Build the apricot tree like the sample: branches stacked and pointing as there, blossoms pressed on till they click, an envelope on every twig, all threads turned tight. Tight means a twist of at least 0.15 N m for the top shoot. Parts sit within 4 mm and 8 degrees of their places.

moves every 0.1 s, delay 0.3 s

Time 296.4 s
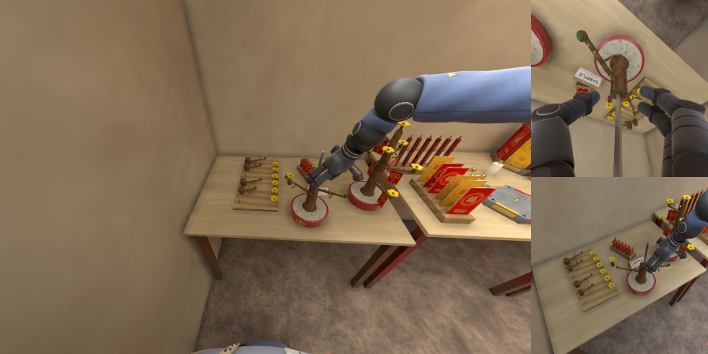C541 R553614376481593532412499453065t500455677i515543678m485543678e664514304 E503541

R479464534500491499500e478480515
R476477535500491499500e477488521
R473495537500491500500e474497528
R470512539500492500500
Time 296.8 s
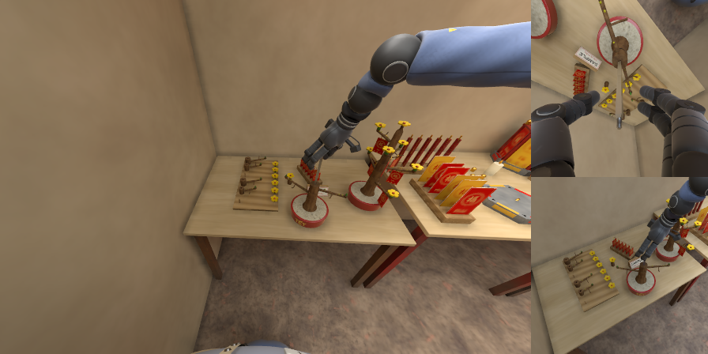C541 R546597389479593529418499442065t500455677i515543678m485543678e656504310 E503541

R468523539501492500500
R466528539501491500500
R467530539502491500500e468517535
R467530540502491500500e466517534
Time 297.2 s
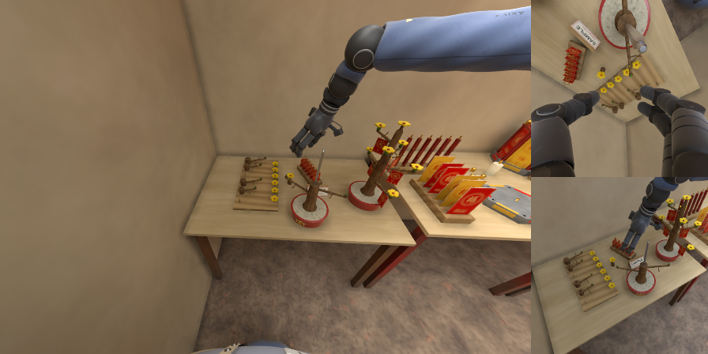C541 R534600405476594524426499432065t500455677i515543678m485543678e643504324 E503541

R467530540502492501500e464519533
R466531539502492501500
R467531539502491501500
R467531540502491500500
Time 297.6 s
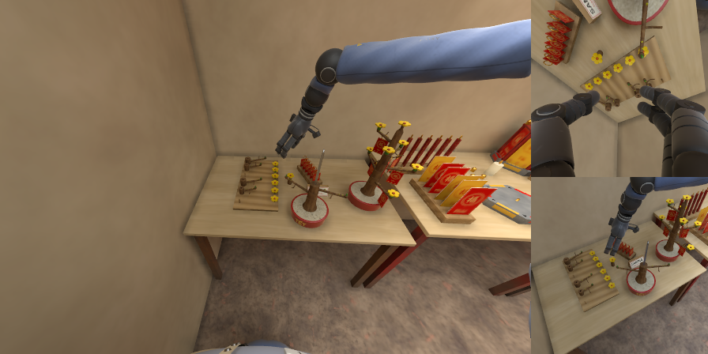C541 R520613422473594521436499423065t500455677i515543678m485543678e627510338 E503541

R466531540502492500500
R466531540502492501500e454524527
R467530540502492501500
R467530540502491501500
